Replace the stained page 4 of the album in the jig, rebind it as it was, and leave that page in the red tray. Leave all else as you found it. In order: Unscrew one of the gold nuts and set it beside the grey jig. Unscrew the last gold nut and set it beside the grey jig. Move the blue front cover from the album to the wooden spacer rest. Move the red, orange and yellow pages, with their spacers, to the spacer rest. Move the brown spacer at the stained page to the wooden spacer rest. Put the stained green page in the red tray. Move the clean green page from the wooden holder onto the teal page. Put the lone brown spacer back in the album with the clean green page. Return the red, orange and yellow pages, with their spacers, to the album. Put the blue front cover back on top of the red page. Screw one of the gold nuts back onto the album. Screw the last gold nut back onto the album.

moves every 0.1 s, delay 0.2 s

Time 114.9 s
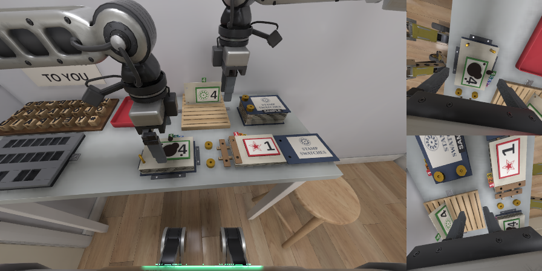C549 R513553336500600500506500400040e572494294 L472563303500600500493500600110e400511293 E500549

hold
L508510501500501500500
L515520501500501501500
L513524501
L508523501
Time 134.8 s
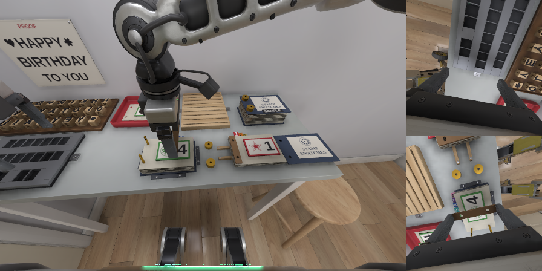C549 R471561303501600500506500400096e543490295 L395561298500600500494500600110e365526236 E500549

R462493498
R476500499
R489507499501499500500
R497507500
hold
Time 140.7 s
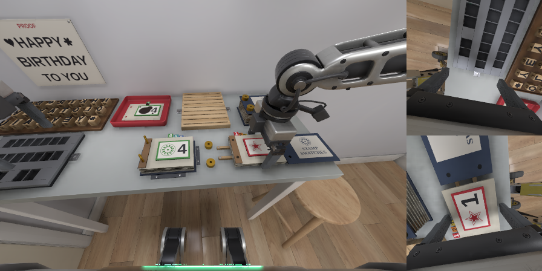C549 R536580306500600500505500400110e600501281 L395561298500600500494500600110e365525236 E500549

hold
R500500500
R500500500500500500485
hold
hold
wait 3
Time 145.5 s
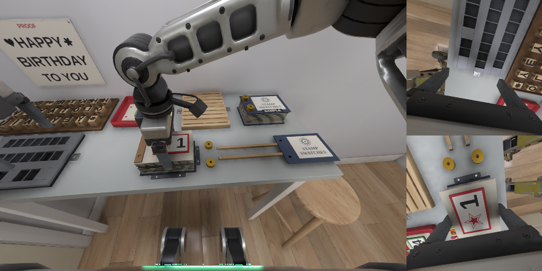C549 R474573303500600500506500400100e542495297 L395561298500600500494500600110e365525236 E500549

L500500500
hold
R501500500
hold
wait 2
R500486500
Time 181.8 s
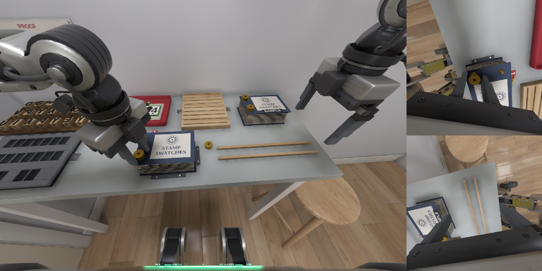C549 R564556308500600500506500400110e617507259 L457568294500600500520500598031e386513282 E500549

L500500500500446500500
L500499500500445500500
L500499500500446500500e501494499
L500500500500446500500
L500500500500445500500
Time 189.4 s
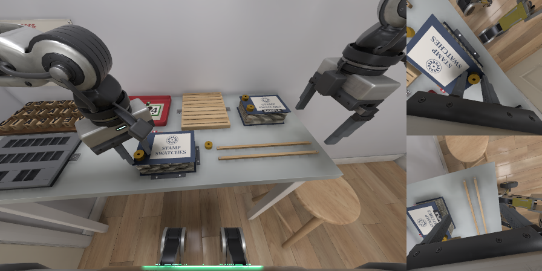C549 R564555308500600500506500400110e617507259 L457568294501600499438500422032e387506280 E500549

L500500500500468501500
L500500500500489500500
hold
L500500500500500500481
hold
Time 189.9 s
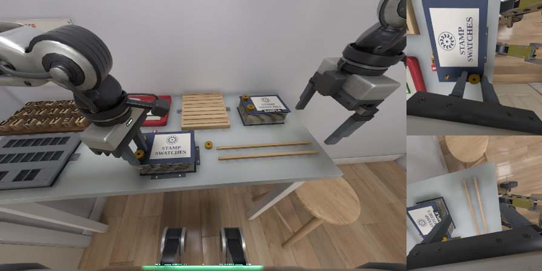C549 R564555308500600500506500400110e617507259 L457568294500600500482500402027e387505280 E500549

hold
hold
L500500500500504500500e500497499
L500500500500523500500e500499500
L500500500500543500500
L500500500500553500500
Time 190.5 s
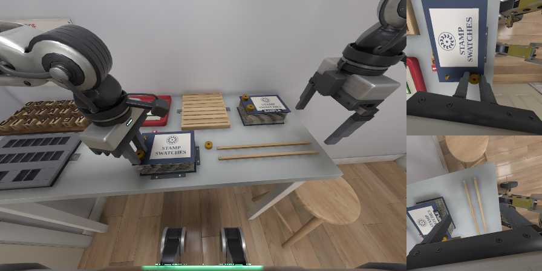C549 R564556308500600500506500400110e617507259 L457568294500600500468500405023e387505280 E500549

L500500500500554500500
L500500500500554500500e499504501
L500500499500555500500
L499500499500555500500
L499500500500554500500
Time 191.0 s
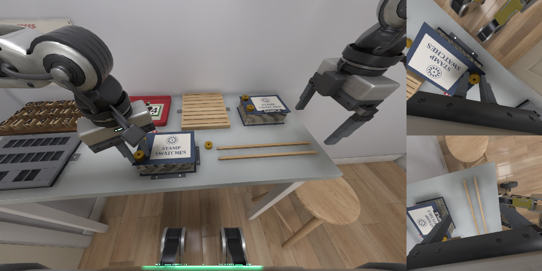C549 R564556308500600500506500400110e617507259 L457569294500600500406500467023e387508281 E500549

L499500500500554500500e500503500
L499500500500555500500
L499500500500555501500
L499500500500555501500
L499500500500554501500e499503501
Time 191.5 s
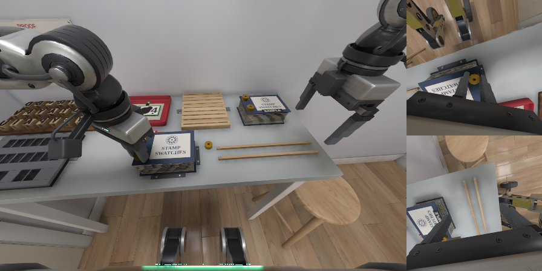C549 R564555308500600500506500400110e617507259 L458568294500600500423500564023e386511282 E500549

L498500500500554500500
L498500500500555500500
L498500500500555501500e500504501
L499500501500554501500
L499501501500554501500
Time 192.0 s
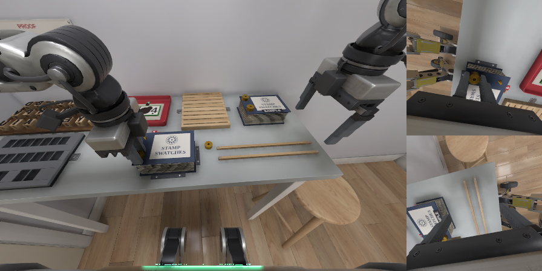C549 R564555308500600500506500400110e617507259 L458568294501600500515500599023e386514282 E500549

L499500501500555500500e499503500
L499500501500555500500
L499500501500554500500
L499501501501554500500
L499501501501555500500e498502499
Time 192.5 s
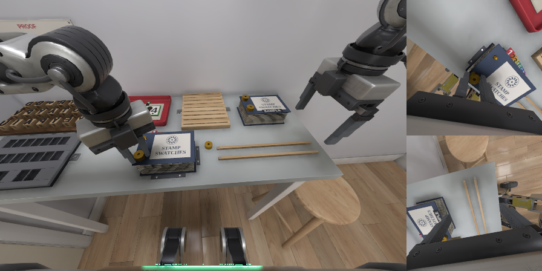C549 R564556308500600500506500400110e617507259 L458568294500600500596500529023e386516283 E500549

L499500501500555500500
L499500501500554500500
L499500501500554500500
L500501501500555500500e500503501
L500501501500551500510
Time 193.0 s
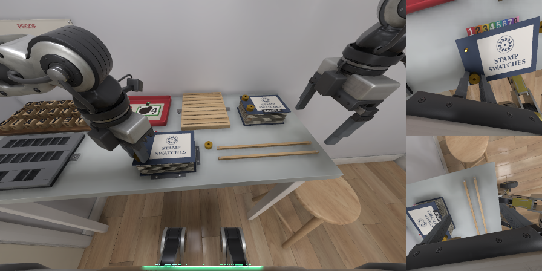C549 R564556308500600500506500400110e617507259 L457568294501600500581499441023e386519283 E500549

L500500501500531500509
L500500500500511500500
hold
hold
hold
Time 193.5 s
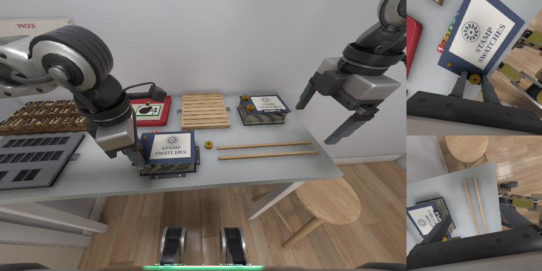C549 R564555308500600500506500400110e617507259 L457568294500600500533500406032e386519283 E500549

L500500500500477500500
L500500500500454500500
L500500500500446500500e499493498
L500500500500446500500
L500500501500446500500
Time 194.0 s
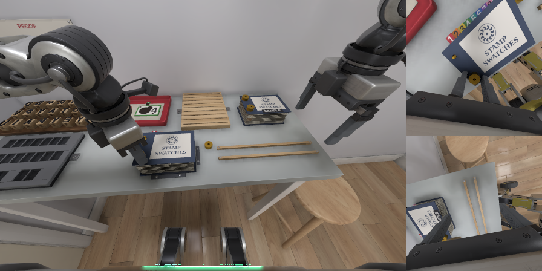C549 R564555308500600500506500400110e617507259 L457568294500600500577499437032e386518283 E500549

L500500501500445500500
L500500500500445500500
L500500500500446500500e501493499
L500500500500446500500
L500500500500445500500
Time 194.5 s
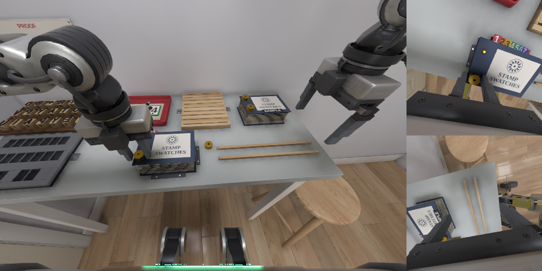C549 R564555308500600500506500400110e617507259 L457569294500600500594500533032e386516282 E500549

L500500500500445500500
L500500500500446500500e501494499
L500500500500446500500
L500500500500445500500
L500500500500445500500
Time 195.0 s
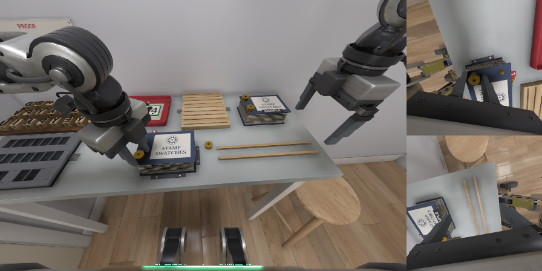C549 R564555308500600500506500400110e617507259 L457568294500600500510500600032e386513282 E500549

L500500500500446500500e501493499
L500500500500446500500
L500500500500445500500
L500500500500445500500
L500500500500446500500e501493498
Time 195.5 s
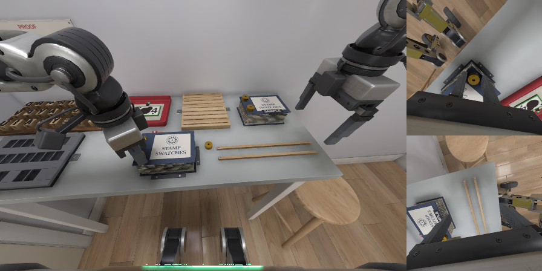C549 R564556308500600500506500400110e617507259 L457569294500600500420500560032e386511282 E500549

L500500500500446500500
L500500500500445500500
L500500500500445500500
L500500500500446500500e501491498
L500500500500446500500
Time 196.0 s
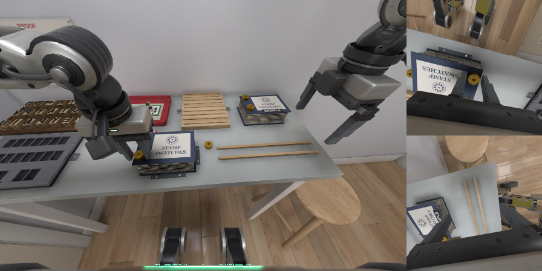C549 R564555308500600500506500400110e617507259 L457569294500600500408500462032e386509281 E500549

L500500499500445500500
L500500499500445500500
L500500500500449500480
L500500501500468500500
L500500500500493500500
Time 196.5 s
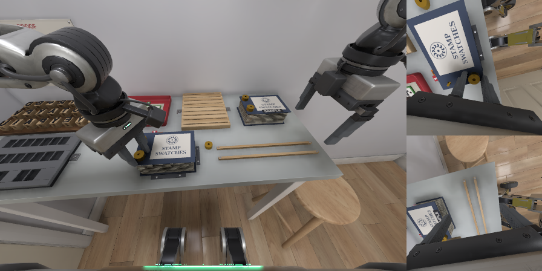C549 R564556308500600500506500400110e617507259 L457569294500600500479500402024e387506280 E500549

L500500500500521500500e501499500
L500500500500543500500
L500500500500553500500
L500500500500555500500
L500500500500555500500e499504501
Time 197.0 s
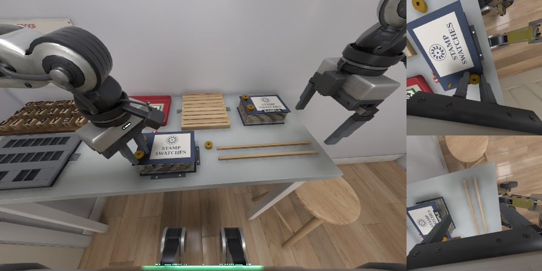C549 R564556308500600500506500400110e617507259 L457569294500600500434500424023e387507280 E500549

L499500500500554500500
L499500500500554500500
L499500500500555500500
L499500500500555500500e500504501
L499500500500554500500
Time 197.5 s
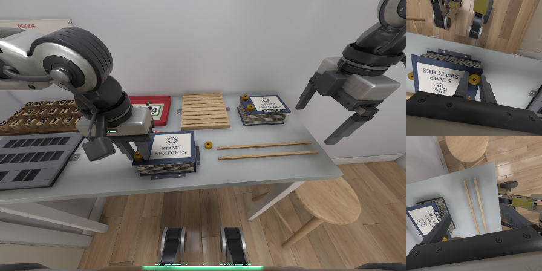C549 R564556308500600500506500400110e617507259 L457569294500600500402500517023e386510281 E500549

L499500500500554501500
L499500500500555501500
L499500500500555500500e500503500
L499500500500554500500
L499500500500554500500
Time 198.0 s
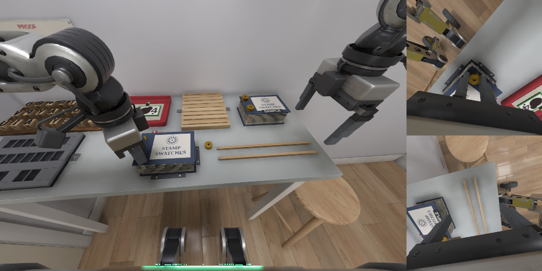C549 R564556308500600500506500400110e617507259 L458569294500600500464500593023e386512282 E500549

L499500500500555500500
L499500500500555500500e499502500
L499500500500555500500
L499500501500555500500
L499500501500554500500
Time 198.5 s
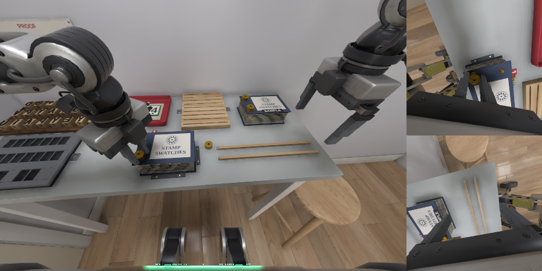C549 R564555308500600500506500400110e617507259 L458569294500600500561500579023e386515282 E500549

L499500501500554500500e500502500
L499500501500555500500
L499500501501555500500
L499500501501554500500
L499500501500554500500e500502500
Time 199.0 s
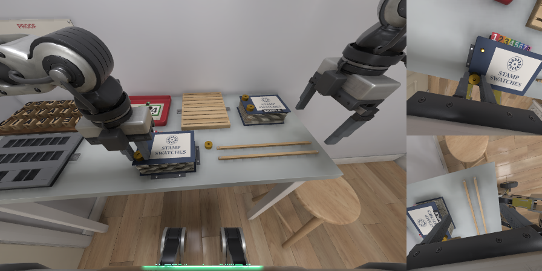C549 R564555308500600500506500400110e617507259 L457569294500600500599500488023e386517283 E500549

L499500501500554500500
L500500500500555500500
L500501500500551500510
L500500500500532500508
hold
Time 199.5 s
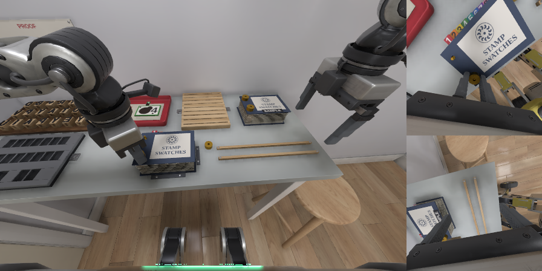C549 R564555308500600500506500400110e617507259 L457569294500600500543500410034e386520283 E500549

L500500500
L500501500500500500500
hold
L500500500
hold
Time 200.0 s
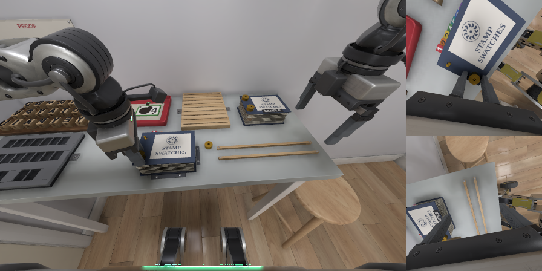C549 R564555308500600500506500400110e617507259 L457569294500600500534500406031e386520283 E500549

hold
L500500500500477500500e500494499
L500500500500454500500
L500500500500446500500
L500500500500446500500
L500499500500446500500e500495499
L500499500500445500500
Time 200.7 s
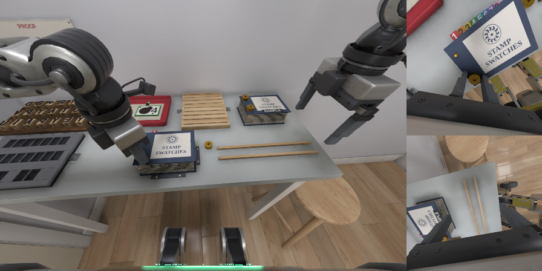C549 R564555308500600500506500400110e617507259 L457569294500600500589500454031e386518283 E500549

L500500500500445500500
L500500500500446500500e499495499
L500500500500446500500
L500500500500445500500
L500500500500445500500e500495499
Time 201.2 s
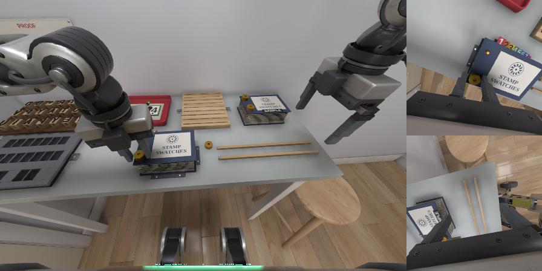C549 R564555308500600500506500400110e617507259 L457569294500600500585500552031e386516283 E500549

L500500500500446500500
L500500500500446500500
L500500500500446500500e499494498
L500500500500445500500
L500500500500445500500
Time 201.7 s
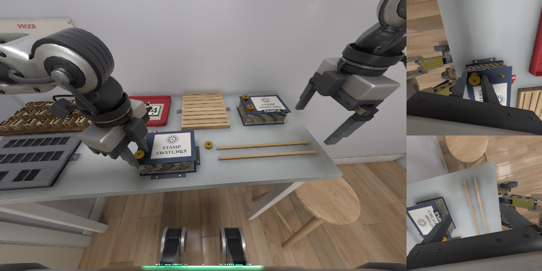C549 R564556308500600500506500400110e617507259 L457569294500600500500500600031e386513282 E500549

L500500500500446500500
L500500500500446500500e500493498
L500500500500445500500
L500499500500445500500
L500499500500446500500
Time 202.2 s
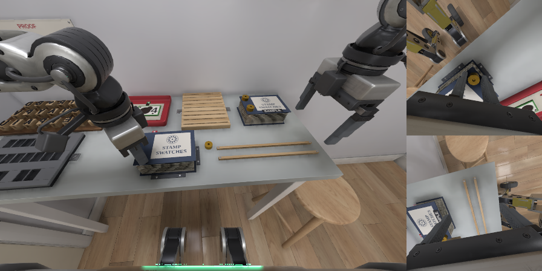C549 R564556308500600500506500400110e617507259 L457569294500600500420500560031e386510281 E500549

L500500500500446500500e501493498
L500500500500446501500
L500500500500446501500
L500500500500445500500
L500500500500445500500
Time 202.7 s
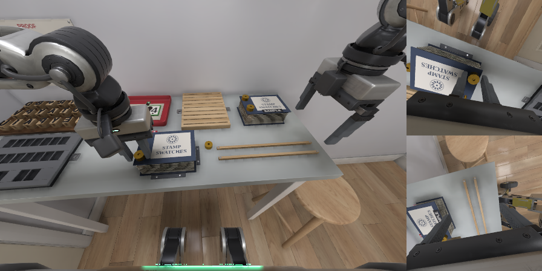C549 R564555308500600500506500400110e617507259 L457569294500600500407500462031e387508281 E500549

L500500500500445500500e501492498
L500500500500449500500
L500499500500469500500
L500500500500489500500
hold
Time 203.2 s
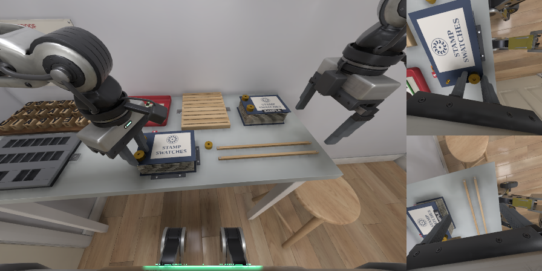C549 R564555308500600500506500400110e617507259 L457569294500600500481500402031e387505280 E500549

L500500500500500500481
hold
hold
hold
L500500500500504500500
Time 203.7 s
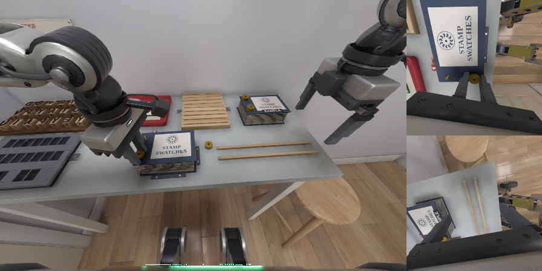C549 R564556308500600500506500400110e617507259 L457569294500600500483500402024e387505280 E500549

L500500500500523500500
L500500500500544500500
L500500500500553500500e499504501
L500500500500554500500
L500500499500554500500
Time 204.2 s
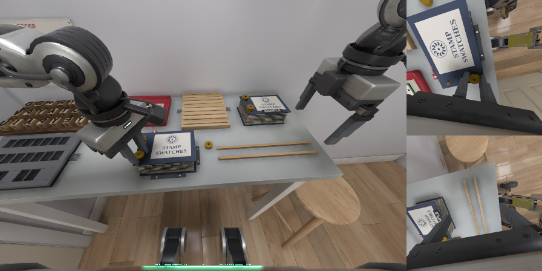C549 R564556308500600500506500400110e617507259 L457569294500600500442500419024e387507280 E500549

L500500499500554500500
L500500499500555500500e498503500
L499500499500555500500
L499500499500555500500
L499500499499555500500
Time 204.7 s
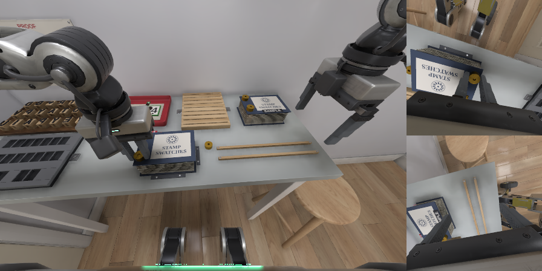C549 R564556308500600500506500400110e617507259 L457569294500600500400500507024e386509281 E500549

L499500499500554500500e500502500
L499500499500554501500
L499500500500555501500
L498500500500555501500
L498500500500555500500
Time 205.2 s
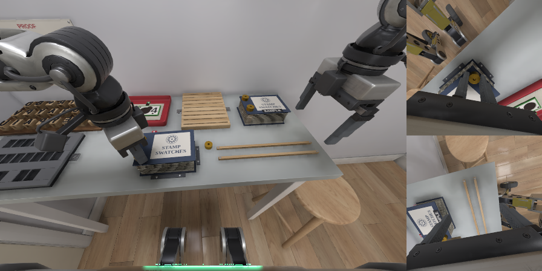C549 R564555308500600500506500400110e617507259 L458569294500600500464500593024e386512282 E500549

L498500500500555500500e498503499
L498501500500554501500
L498501501500554501500
L498501501500555501500
L498501501500555501500e501502501
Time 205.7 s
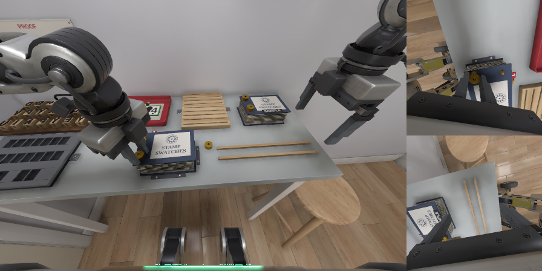C549 R564556308500600500506500400110e617507260 L458569294500600500561500579024e386515282 E500549

L499501501500554501500
L499501501500554501500
L499501501500555500500
L499501501500555500500e500503500
L499500501500555500500
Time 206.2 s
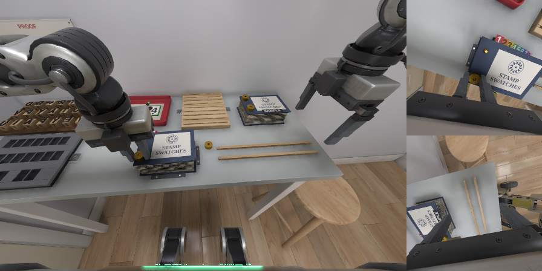C549 R564556308500600500506500400110e617507259 L457569294500600500600500499024e386518283 E500549

L499500500500556501500
L499500500500555501500
L499501500500551500510e500502500
L500501500500533500507
L500500500501513500500
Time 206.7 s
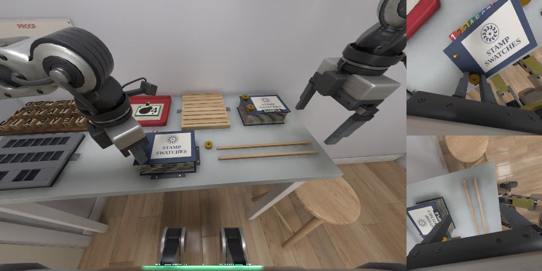C549 R564556308500600500506500400110e617507259 L457569294500600500552500415025e386520283 E500549

hold
L500500500500500500500
hold
hold
L501487500
L503475501500497500500
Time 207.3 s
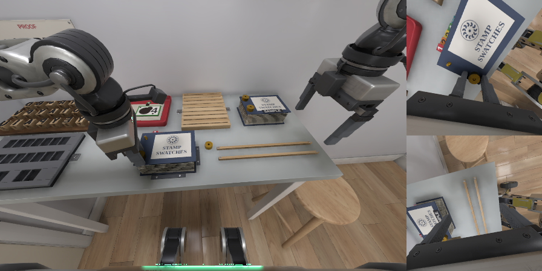C549 R564556308500600500506500400110e617507259 L457569294500600500534500406032e386520283 E500549

L511478505500484500500
L520489509500468500503
L526496511500459500500e524486518
L528499512500456500500
L529500513500454500500
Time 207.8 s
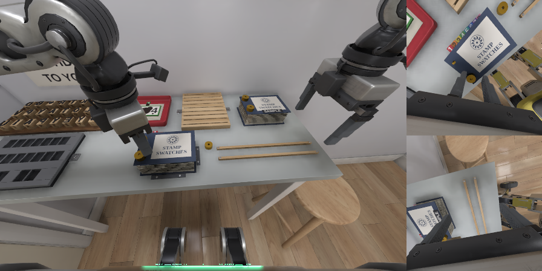C549 R564556308500600500506500400110e617507259 L465561297500600500568500427035e394513289 E500549

L529501513500454499500
L529500512500454499500
L530500512500454500503e528488512
L530500512500454500500
L529500513501454500500
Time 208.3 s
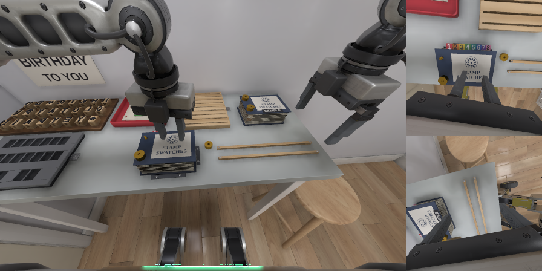C549 R564555308500600500506500400110e617507259 L481561304500600500600500505037e410508297 E500549

L528500513501454500500
L529500512501454499500
L527503511501454499500e526491504
L522508509500454499503
L513516506500456499500
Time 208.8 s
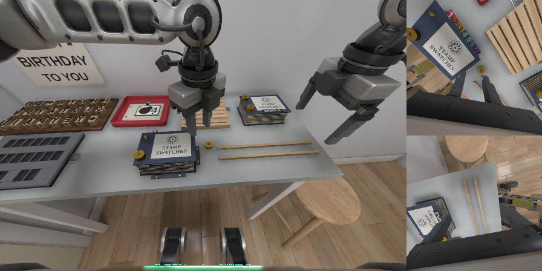C549 R564555308500600500506500400110e617507259 L498562311500600500553500585039e426503301 E500549

L506522503500459500500
L502520501500467500500
L500515500501477500500
L499508499501488500500
hold
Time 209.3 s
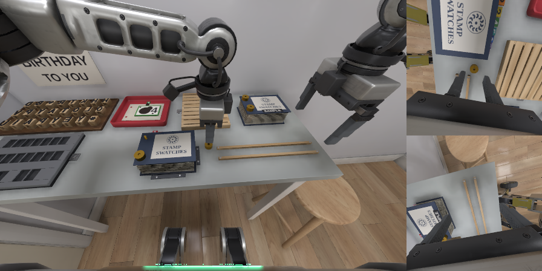C549 R564555308500600500506500400110e617507259 L501571312500600500498500600041e430504302 E500549

L500500500
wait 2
L500510500499500500496
L500520500
L500521500
L501517500
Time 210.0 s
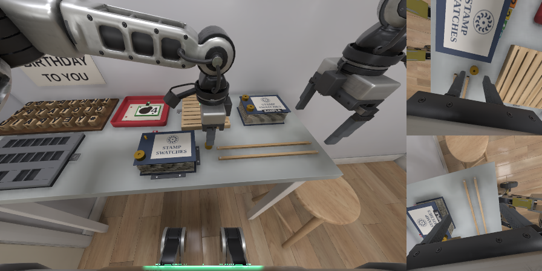C549 R564555308500600500506500400110e617507259 L501575312500600500494500600037e431507303 E500549

L501513500
L500510500
hold
L500502500
L500500500500500499476
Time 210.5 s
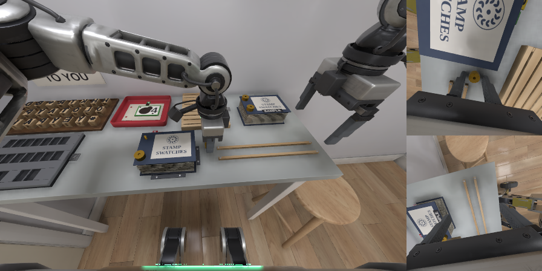C549 R564555308500600500506500400110e617507259 L501582312500600500494500600037e431510304 E500549

hold
hold
hold
hold
hold
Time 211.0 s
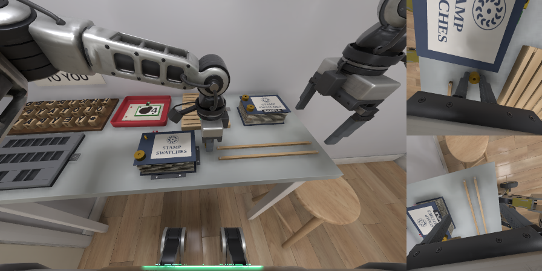C549 R564555308500600500506500400110e617507259 L501582312501600500494500600024e431510304 E500549

L500488500500490500500
L500473500500477500500e500481495
L500460500500466500500e499473492
L499453500500458500500e498469489
L492456499500454500500e492470487
L484465499499453500500e485475486
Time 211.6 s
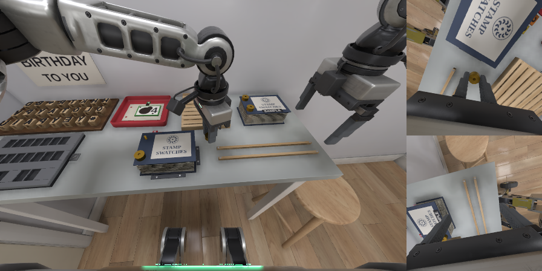C549 R564556308500600500506500400110e617507259 L501566312501600500449500586024e430500301 E500549

L472480498499453500500
L463492498500453500500
L458497497500454500500
L456499497499454501500
L455500497499453501500e466491476
